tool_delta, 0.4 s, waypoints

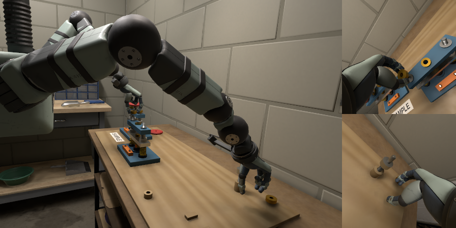R 238 299 526, -1 100 2, 94 0 35, 43, tips 13 12 105, 20 67 106, 5 67 106, -8 34 55. L -150 167 879, 0 100 1, -88 0 -47, 22, tips 13 -21 105, 20 -56 105, 5 -56 105, -8 -36 47. Base. Camera 353, 1 19 98, 100 -6 0

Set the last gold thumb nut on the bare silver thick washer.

R484565511500498501499t500500500i500501500m500500500r500500500 L500500500500500500486t500486496i499507498m500506498r500500500 B500500500
